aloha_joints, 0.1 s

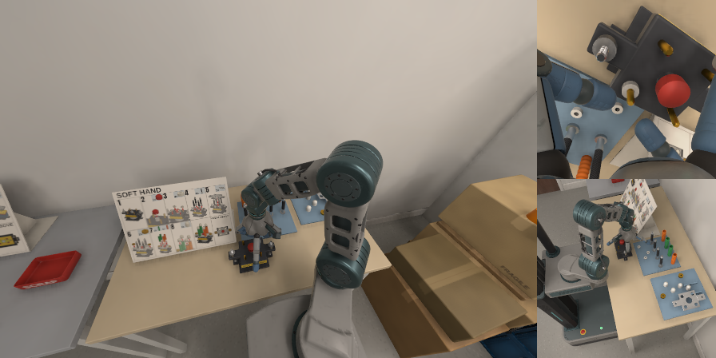R joints 30 -76 5 131 0 43 -32, 402 122 93, 0 1 -100, 21 98 1, 31, tips 0 -25 127, 124 0 138, 0 25 127, -123 0 139. Torso joints 588. Base. Camera 23 149 747, 74 -13 -67, -17 -99 0
[0.527, -1.325, 0.093, 2.289, -0.004, 0.751, -0.561, 0.20, 0.000, -0.025, 0.127, 0.124, 0.000, 0.138, 0.000, 0.025, 0.127, -0.123, 0.000, 0.139, 0.588, 0.000, 0.000, 0.000]

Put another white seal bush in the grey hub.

[0.555, -1.276, 0.041, 2.208, 0.003, 0.879, -0.735, 0.20, 0.000, -0.026, 0.127, 0.123, 0.000, 0.139, 0.000, 0.025, 0.127, -0.123, 0.000, 0.138, 0.588, 0.000, 0.000, 0.000]
